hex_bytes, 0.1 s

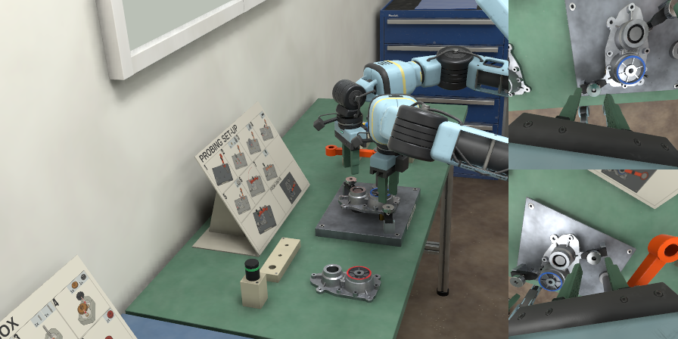R 207 778 1704, 0 100 0, -27 0 96, 42. L 276 779 1524, -3 100 3, 63 0 78, 42. Base. Camera 902, -3 41 91, 100 8 0

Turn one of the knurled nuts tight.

7FE80580A8008008009D67FF8017FA8067DE7EB9F4800800800
